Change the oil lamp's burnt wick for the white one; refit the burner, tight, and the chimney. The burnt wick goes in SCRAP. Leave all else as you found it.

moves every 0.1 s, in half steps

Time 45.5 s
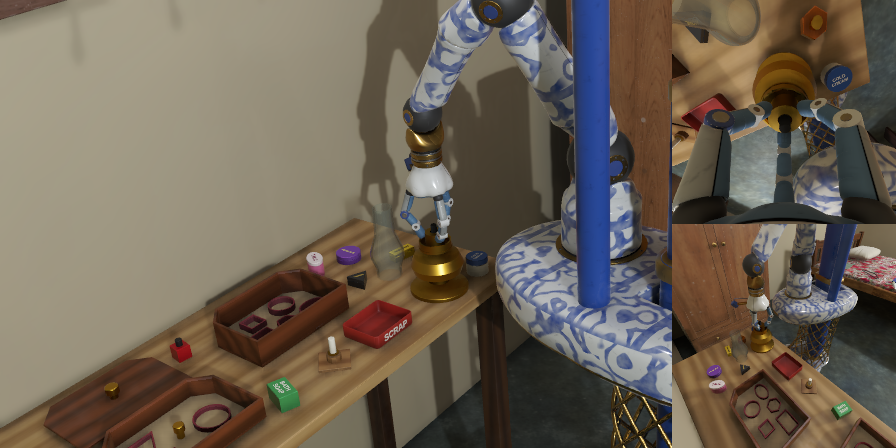C526 R522715666500600500598500481033t500477646i522512646m479512646e555593622

R502500501500492500500t500522490i474486485m526484485
R502502501500482500500t500524488i472485483m528483482
R502504501500470500500
R502504499500454500500i474484484
R502502499500438500500i475482484
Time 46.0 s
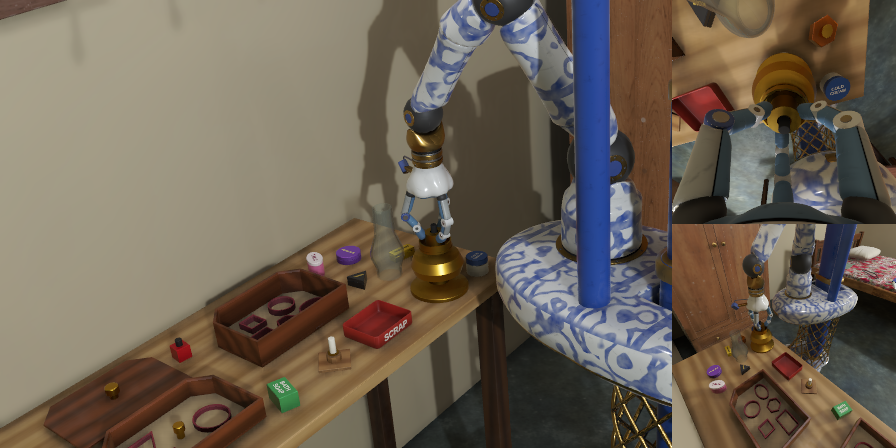C526 R522716666500600500600500504031t500477646i519515645m478509646e556592624

R502502501500420500500i477480484m530488483
R502502499500402500500i479477485m532492484
R502500499501392498500i481476485m533494483
R502500499501390498500
R500502500500390500500
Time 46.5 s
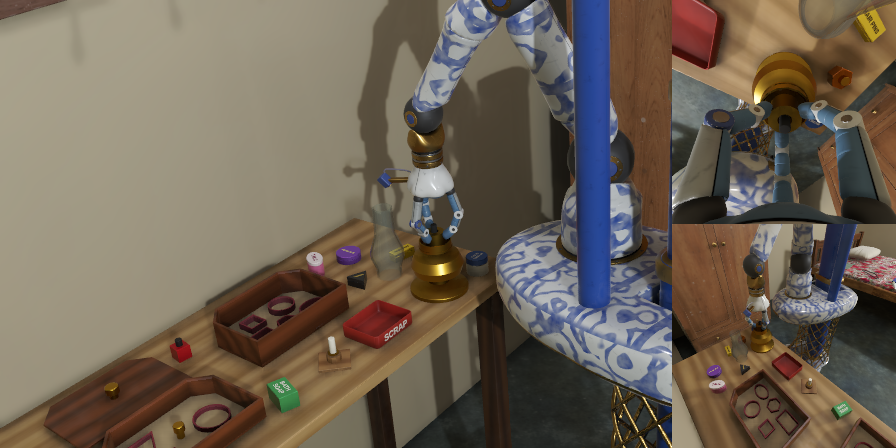C526 R523716665500600500562500579031t500477646i521514646m479510645e560591629

R498502501500390500500i476478483m529490484
R498500501500390500500
R498500501500390500500
R498502501500390500500
R496502499500390500500e506500510
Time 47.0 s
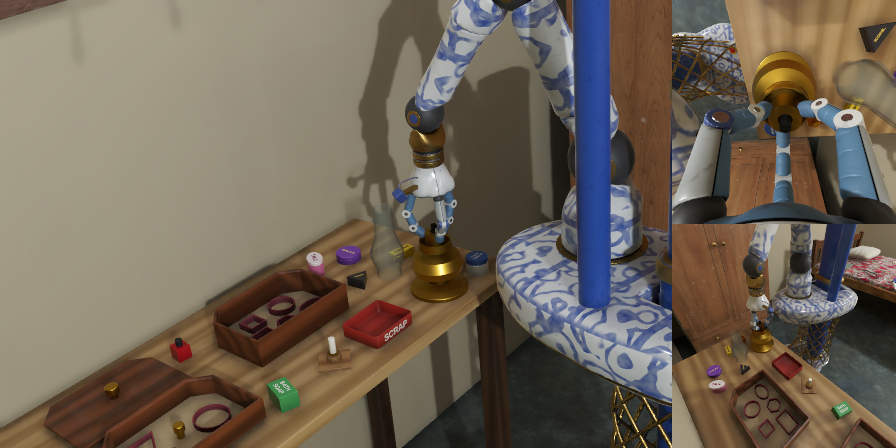C526 R523716666500600500467500594031t500477646i522513646m480510645e563590634

R496500499500390500500
R497500497500390500500
R497502497500390500500
R497500497501390498500i475478483m529490484
R499500498502390499500
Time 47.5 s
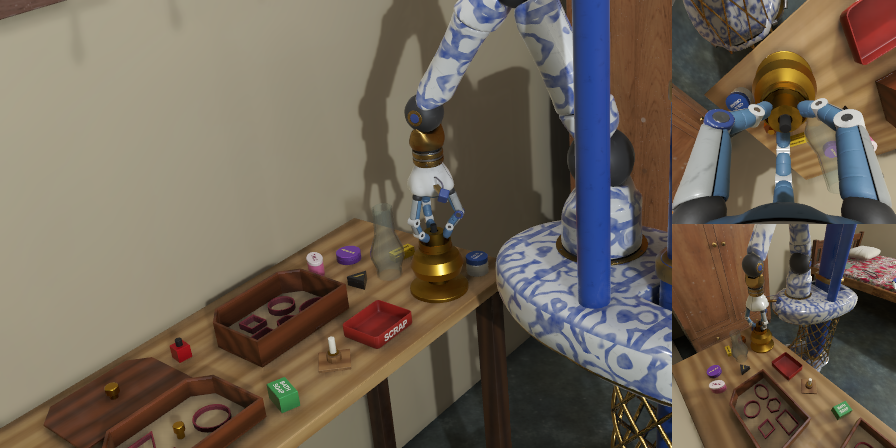C526 R523716666500600500403500522031t500477646i522513646m480510645e565590637

R499502496500390500500
R499500496500390500500
R501500496500390500500
R502502494500390500500
R503502497501390498500
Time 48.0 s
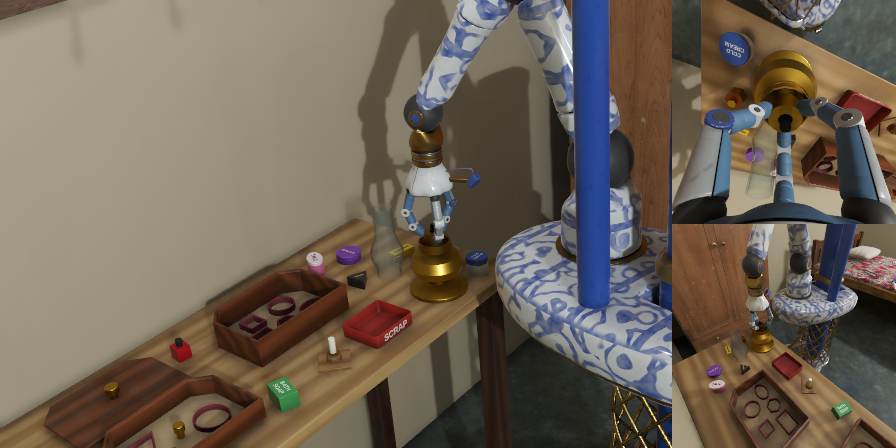C526 R522716666499600500429499430031t500477646i523512646m481511645e567590641

R503500497501390498500
R505500497500390500500
R505500497500390500500
R504500499502390501500e504500507
R504502501502390501500i473481483m527489485
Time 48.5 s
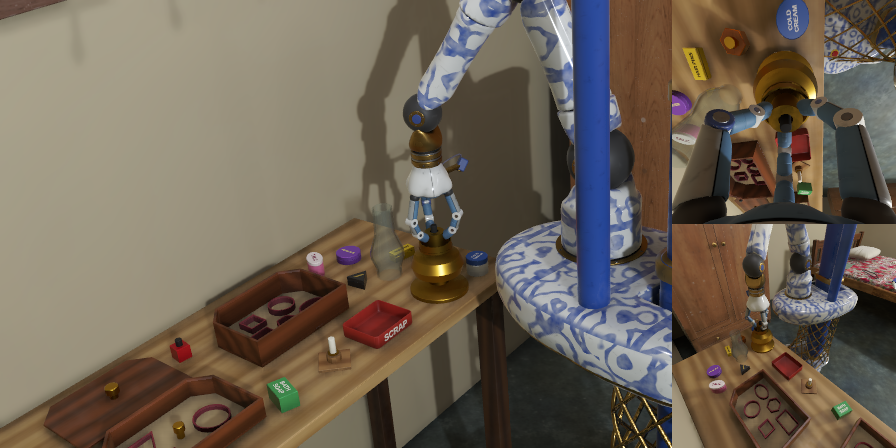C526 R522716665500600500522500402031t500478646i524511646m481512645e569590644

R504500501500390500500
R503500503501398498500
R503502503500410500500
R503502503500428500500e514504524
R503500505500444500500e517506529
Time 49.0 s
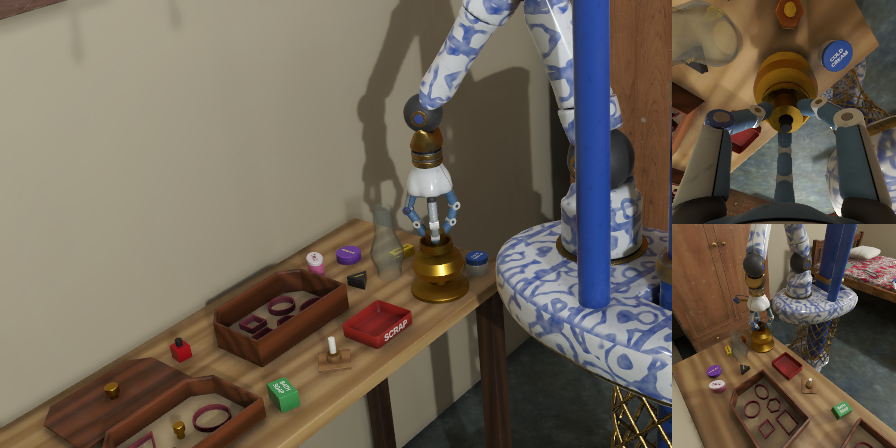C526 R522716665500600500588500453031t500478646i523512646m481512645e572590649

R501500504502464501500
R501502504i472482483m527488485
R499502504500496500500
hold
hold
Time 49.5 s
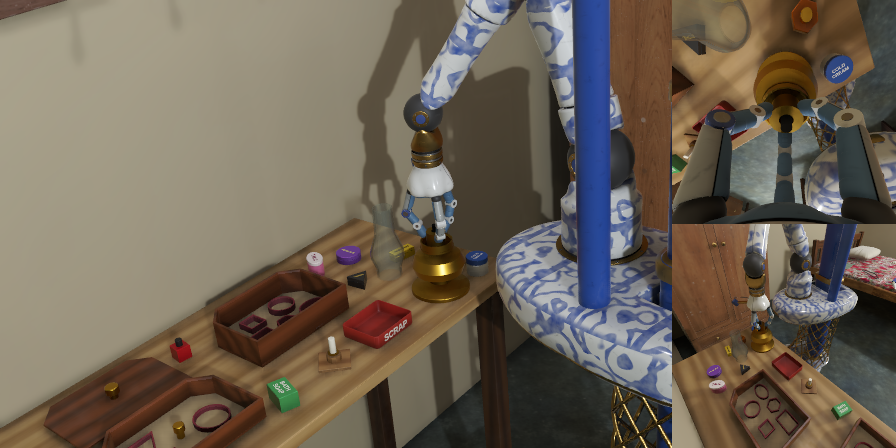C526 R523715665501600500595499467031t500478646i523512646m481512646e573591651

R499500504t500511495i485490493m514493494e508502510
R499498504t500499500i500499500m501500500e511502513
R499496504499500502500i501500500m499500500e508500510
R499496504499502502500t500498500i501500500m500501500e507500506
R499498502500512500500t500498500i501500500m500501499e506502508
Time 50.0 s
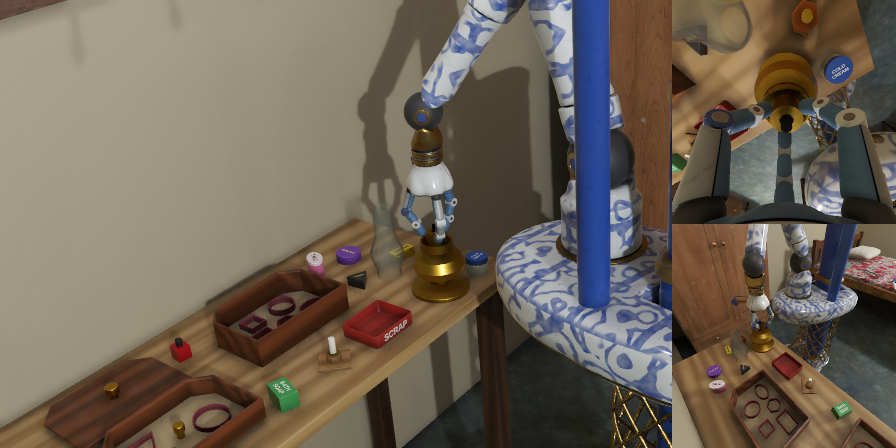C526 R522715666500600500594500467036t500476646i525513646m478514647e575591653

R500498500500526500500t500497500i502501500m500501499
R500500500500548500500t500491500i507504500m494503499
R500500500500568500500i506504500m492503500
R500500500500588500500i503503500m493502500
R500500500500602500500i500501500m497500501
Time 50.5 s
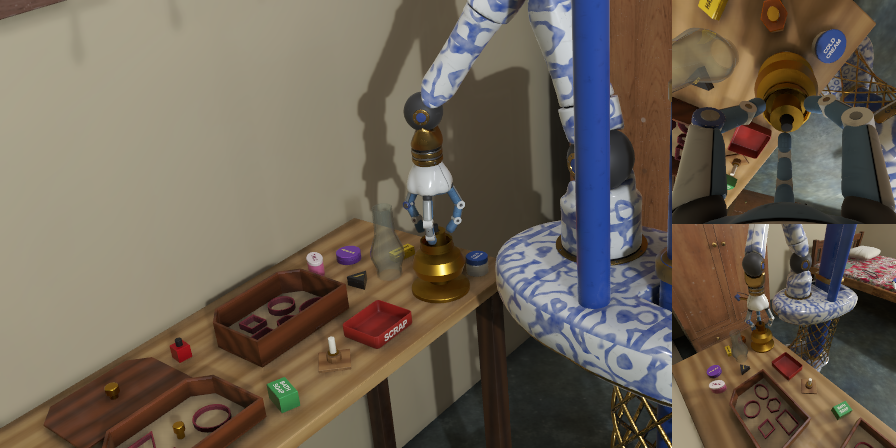C526 R522715666500600500566500425052t500467646i531517647m471517646e574591651

R500500500500608500500t500499500
R500498500500610500500i499500500
R500498500500610500500
R500500500498610499500
R500500500498610499500
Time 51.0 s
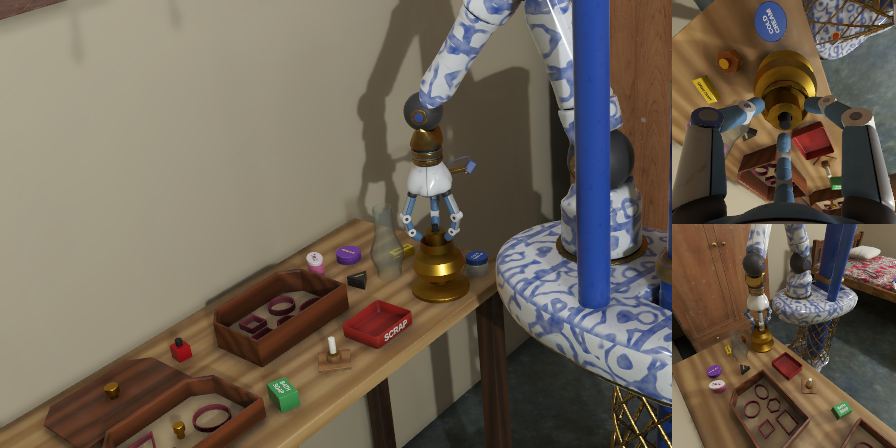C526 R522715666500600500471500404052t500466646i530517647m470517647e571590647

R500500500500610500500
R500500500500610500500
R500500500500610500500
R500498500499608502500
R500498500499608502500
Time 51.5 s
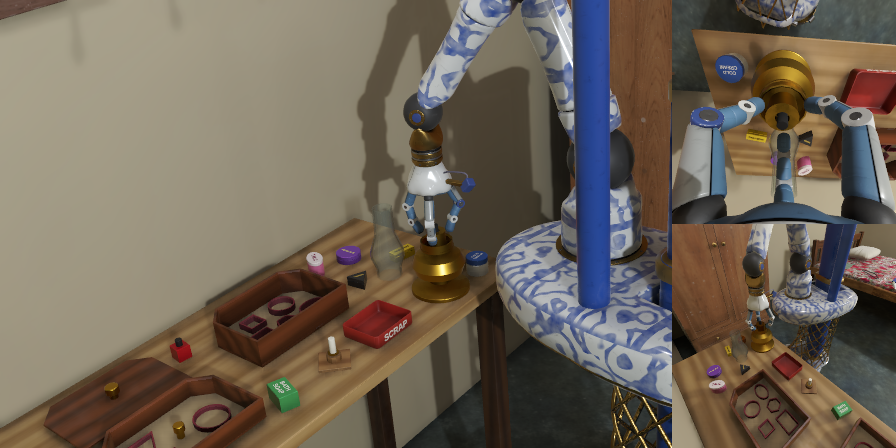C526 R522715666500600500403500474052t500466646i530517647m470517647e569590643

R502500501500610500500
R500502500498610499500
R500500500498610499500
R502500501500608500500
R500500500500596500500
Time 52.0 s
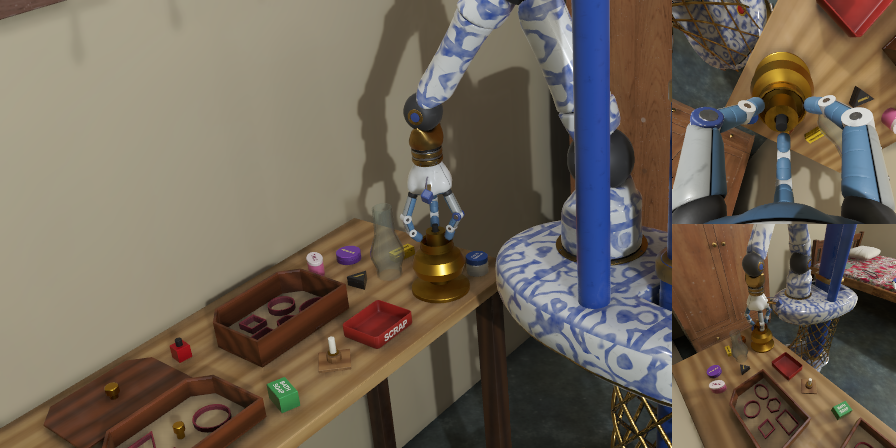C526 R522715666500600500427500568052t500466646i530517647m470517647e567590639

R500500500500582500500
R500500500500562500500
R500498500500544500500
R500498500500524500500
hold
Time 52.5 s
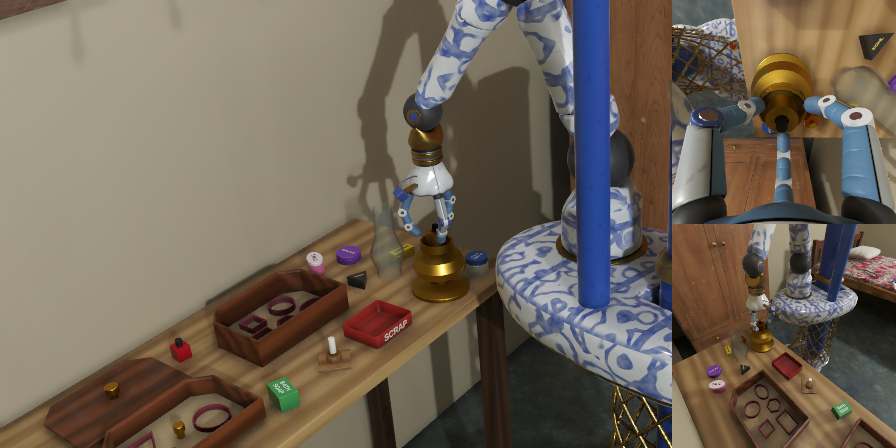C526 R522715666500600500471500596052t500466646i530517647m470517647e566590638

hold
R504500501t500502500i498499500m503499500
R506500500t500504500i496497500m505498500
Rm505497500
Rt500504500i496497500m505497500
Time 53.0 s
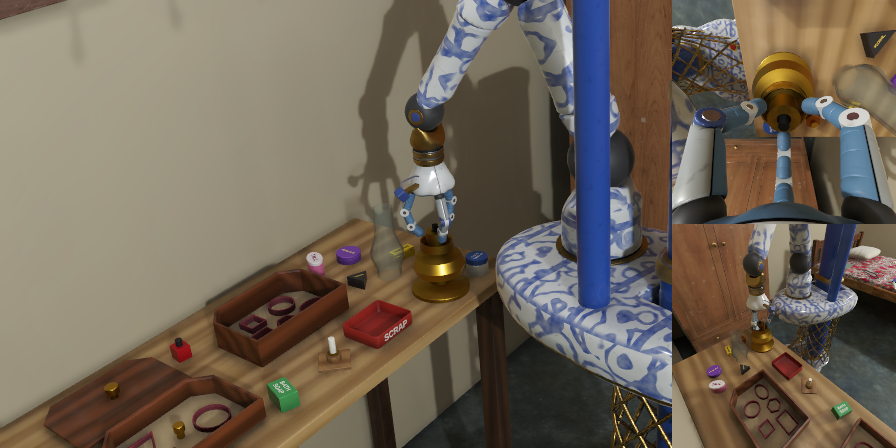C526 R523715666500600500471500596045t500470646i527515647m474515647e567589638

Rt500504500i496498500m505497500
R502500501500498500500t500504500i496498500m505497500
R500502500500494500500t500504501i496498500m505497500
R500502500500488500500t500504501i496498500m501500500
R498504499500476500500t500503499i495497498m506497497
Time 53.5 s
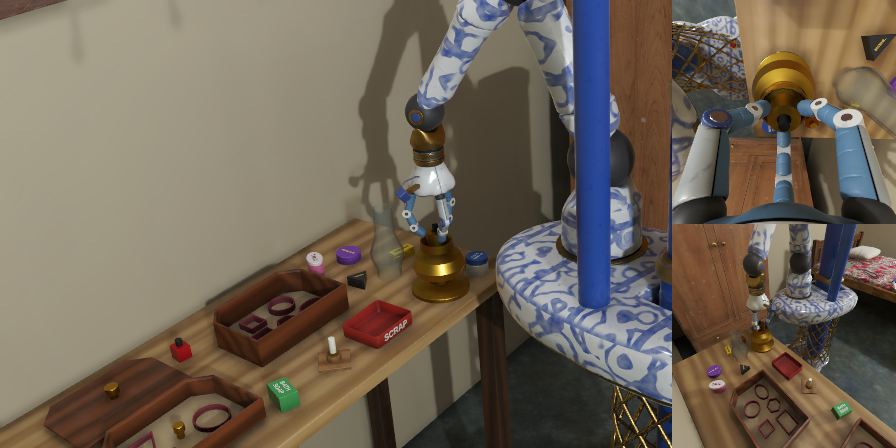C526 R523715666500600500466500594035t500474647i522513647m478512647e567589638

R498504499500462500500t500512494i485491492m518490491
R500504500500446500500t500520489i475485485m528485483
R500502500500430500500t500522489i473483483m531484481
R500500500500414500500t500519491i476485486m528485484
R500500500500402500500t500521490i474484484m529484482
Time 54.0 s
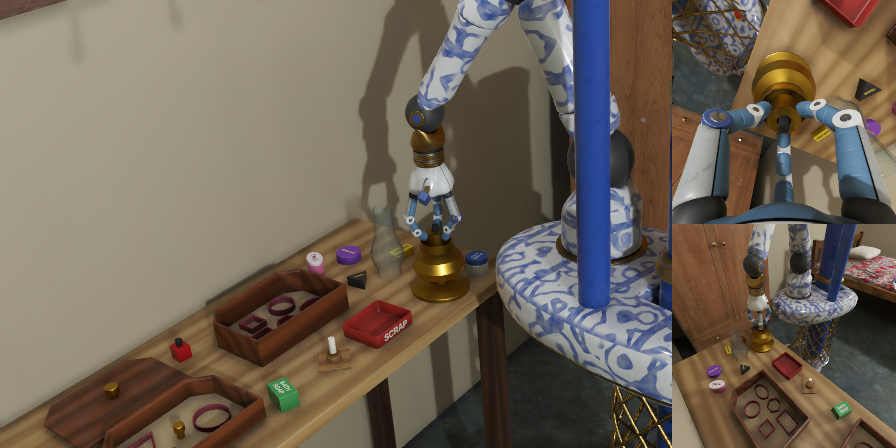C526 R523716666500600500422500562031t500476646i521512645m480511646e567590640

R501500498500394500500
R501500498500394500500
R501500498500394500500
R501500498500394500500
R500500500500394500500
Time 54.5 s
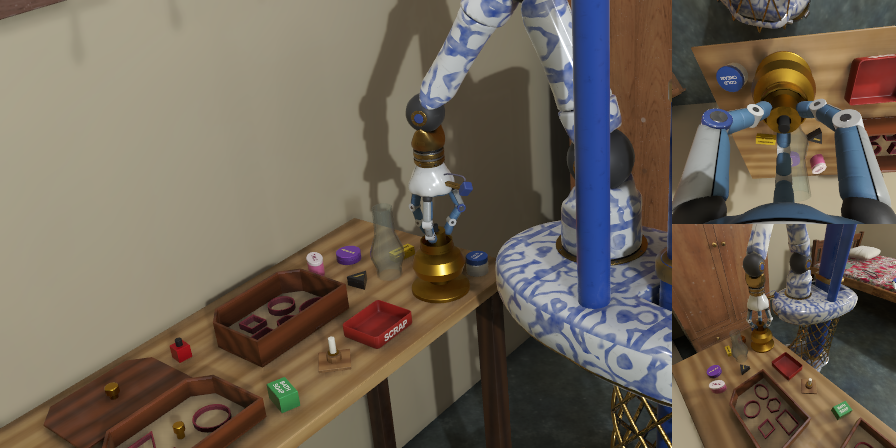C526 R523715666500600500405500470031t500476646i521512645m480511646e570590643

R500500500502394499500
R501500498502394499500
R501500498500394500500
R500500500500394500500
R500500500500394500500
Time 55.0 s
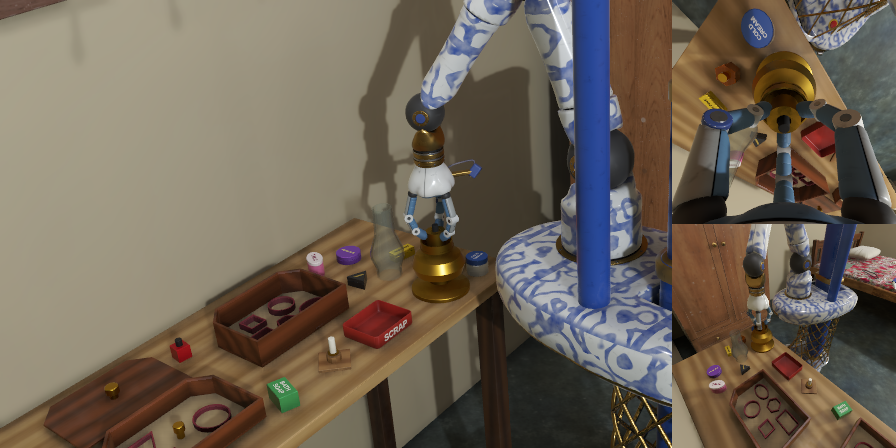C526 R523715666500600500472500404031t500476646i521512645m480511646e572590647

R500500500500394500500
R500500500500396500500
R500500500502406501500
R500500500502420501500
R500500500500438500500
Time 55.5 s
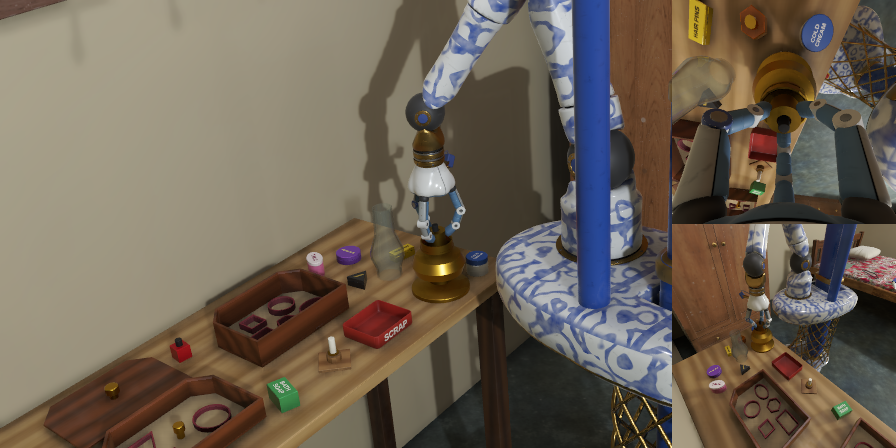C526 R523715665500600500557500418031t500476646i521512645m480511646e574591652

R500500500500452500500
R500498500500460500500t500519491i476486487m526486485
R500494500500462500500t500521490i475486486m528485484
R499492502500462500500t500518492i477487488m525486486
R500492500500462500500t500520490i474486485m527484483
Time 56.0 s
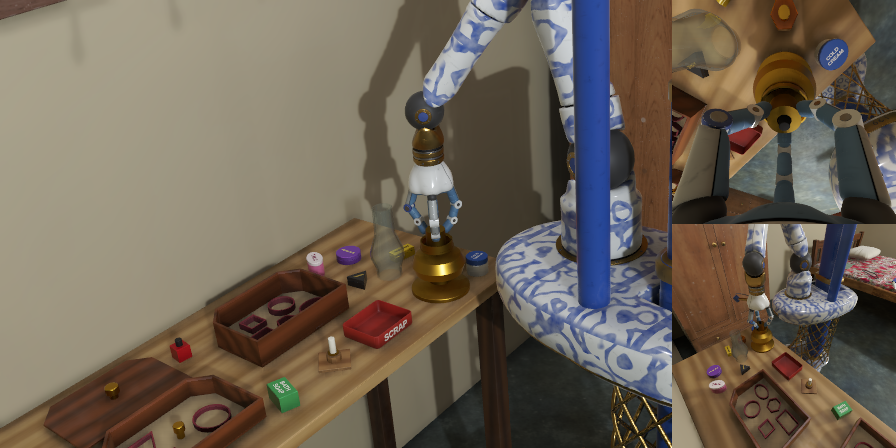C526 R523714666500600500585500447031t500476646i521512646m481512646e576591654

R500492500500466500500t500522489i472485483m528483482
R500492500500474500500
Rt500519491i475487486m525485485e509500506
R500498500500496500500t500515493i480489490m520488489
Rt500516493i479489489m522487488
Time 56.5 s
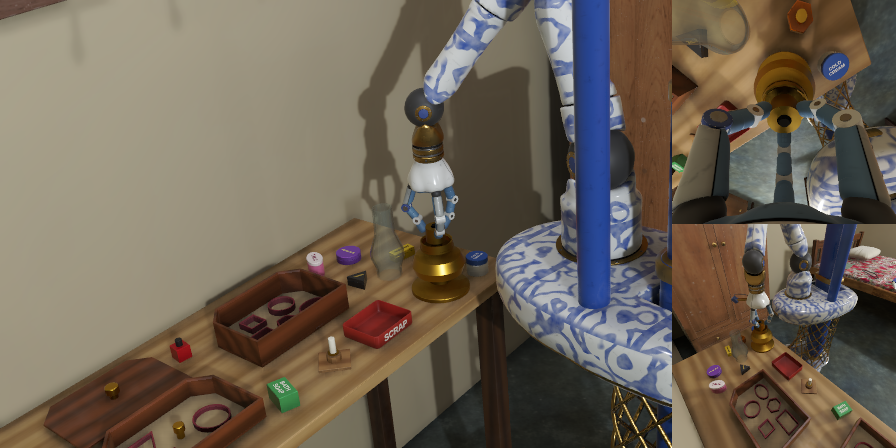C526 R523713666500600500593500464031t500476646i521512646m480512646e578591655

Rt500518492i476487487m525486486
R500498500t500522489i472485483m528483482
R500492500
R502484499e514494495
R502476499e521494497
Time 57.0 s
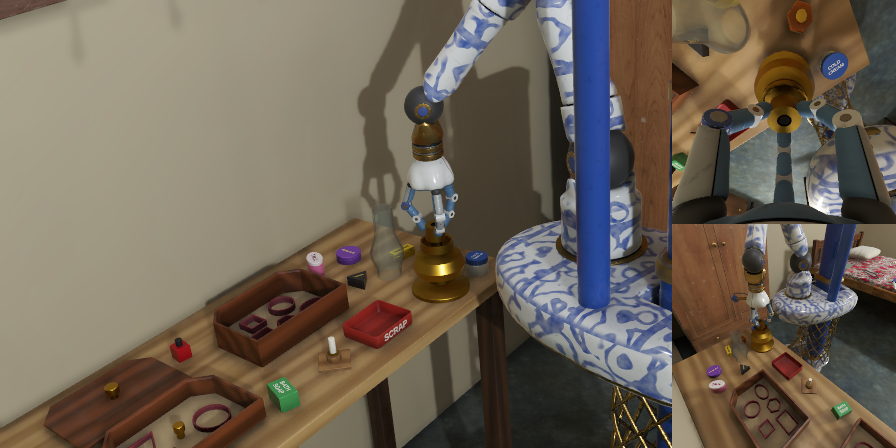C526 R523711665500600500593500464031t500476645i521512646m480512646e579591654

R502468501e524494494
R500452500e532490488
R497440503e537490487
R490442520500504500500e531498508
R479454540500508500500e522514541
